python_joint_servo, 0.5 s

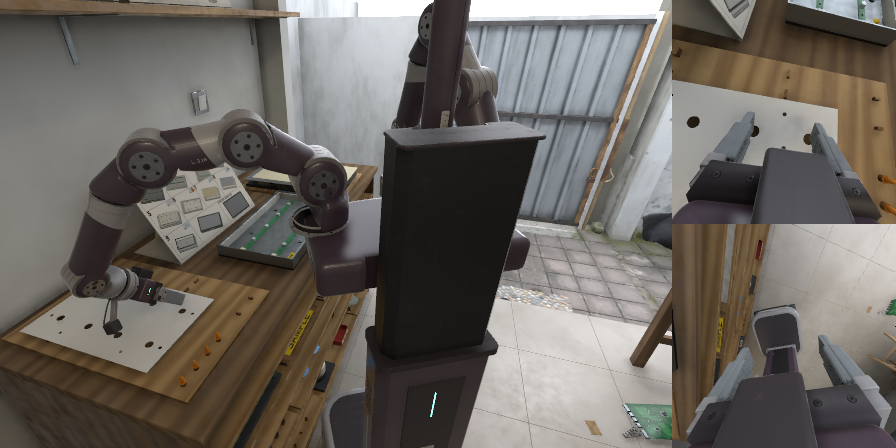R joints -17 31 -3 138 0 15 17, 334 -103 152, 0 0 -100, 0 -100 0, 94. L joints 96 56 27 66 -144 -63 28, 135 575 54, 56 -33 -76, -49 -87 1, 80. Torso joints 765. Base. Camera -607 278 637, 85 -16 -50, -19 -98 -1
right.servo_j([-0.298, 0.535, -0.055, 2.409, 0.002, 0.254, 0.296])
right.gripper.move(0.094)
left.servo_j([1.682, 0.982, 0.478, 1.146, -2.513, -1.104, 0.492])
left.gripper.move(0.080)
torso.move(0.765)
base.move(0.000, 0.000, 0.000)

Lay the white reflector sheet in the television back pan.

left.servo_j([1.686, 1.032, 0.481, 1.116, -2.508, -1.078, 0.470])
